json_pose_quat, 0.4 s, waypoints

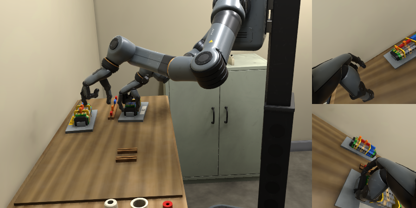R 511 147 59, 0 2 -100, 99 14 0, 31, tips 16 12 124, 26 74 125, 6 45 64, -14 43 57. L 517 397 173, 1 0 -100, -87 -49 -1, 46, tips 16 -3 123, 27 -89 125, 6 -44 74, -13 -40 66. Base. Camera -106 1371 546, 35 -88 -33, -93 -35 -5
{"right": {"position": [0.511, 0.147, 0.059], "rotation": [0.005, -0.658, -0.753, -0.006], "gripper": 0.031, "thumb": [0.016, 0.012, 0.124], "index": [0.026, 0.074, 0.125], "middle": [0.006, 0.045, 0.064], "ring": [-0.014, 0.043, 0.057]}, "left": {"position": [0.517, 0.397, 0.173], "rotation": [0.003, -0.863, 0.506, -0.002], "gripper": 0.046, "thumb": [0.016, -0.003, 0.123], "index": [0.027, -0.089, 0.125], "middle": [0.006, -0.044, 0.074], "ring": [-0.013, -0.040, 0.066]}, "base": [0.000, 0.000, 0.000]}

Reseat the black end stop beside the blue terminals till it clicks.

{"right": {"position": [0.510, 0.146, 0.043], "rotation": [0.005, -0.658, -0.753, -0.004], "gripper": 0.015, "thumb": [0.021, 0.048, 0.115], "index": [0.023, 0.040, 0.112], "ring": [-0.013, 0.043, 0.057]}, "left": {"position": [0.517, 0.398, 0.173], "gripper": 0.047}}
